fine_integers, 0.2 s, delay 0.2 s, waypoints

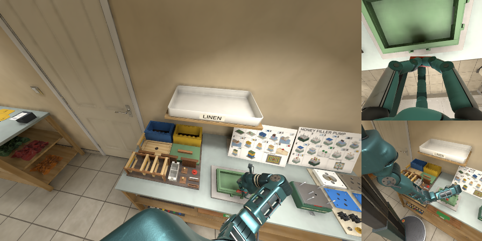R 515 62 980, 0 1 -100, 12 -99 -1, 3, tips 0 -8 152, 7 4 152, -11 7 153. Base. Head 55 42. Camera 81 67 1741, 43 61 -67, 82 -57 0
51497,6210,97982,-31300,-1854,51,289,0,-801,15186,707,408,15213,-1132,653,15314,0,0,0,9588,7322

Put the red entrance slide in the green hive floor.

51355,6412,98052,-31379,-1719,-86,0,0,-235,14913,-94,108,14808,42,26,14717,-64,0,20,9488,7365
